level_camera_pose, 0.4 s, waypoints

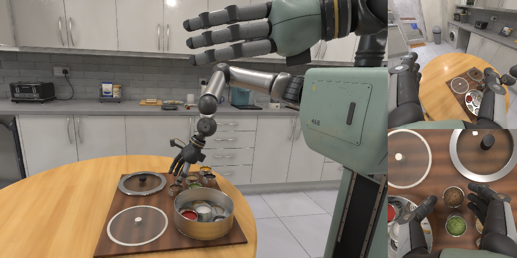R -53 407 776, -46 88 -7, -14 1 99, 61, tips 0 -40 145, 23 39 147, 0 39 147, -23 39 147. L 37 -39 377, -87 23 43, 44 0 90, 126, tips 0 76 145, 23 -74 147, 0 -74 147, -23 -74 147. Base. Camera 1249, 1 26 97, 100 -3 0
R487602444454588493486501599061t500500500i500500500m500500500r500500500 L509490344413523543544500590126t500500500i500500500m500500500r500500500 B500500500

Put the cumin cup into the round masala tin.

R487609444453588493487501599062t500499501i500501501
